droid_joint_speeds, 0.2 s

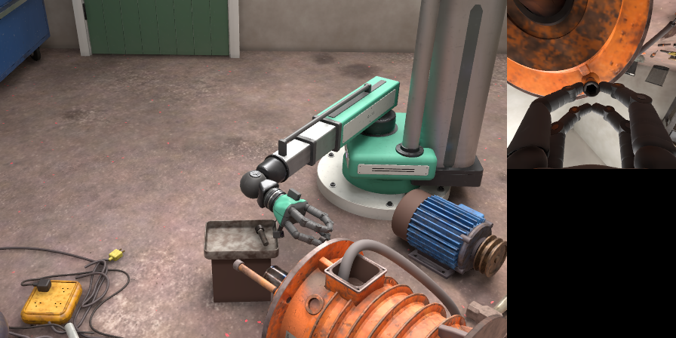R joints -56 106 106 82 -81 163, 258 741 309, -73 67 -13, -62 -73 -30, 19, tips 18 -17 146, 18 18 146, -18 7 144, -18 -7 144. Torso joints 12. Camera 349 1907 1184, 6 -86 -51, -100 -6 -1

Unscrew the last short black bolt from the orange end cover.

[0.00, 0.000, 0.000, 0.00, 0.00, 0.00, 0.98, 0.000, 0.013, -0.004, 0.000, -0.018, -0.013, 0.000, -0.032, -0.014, 0.000, 0.032, -0.014, 0.000]
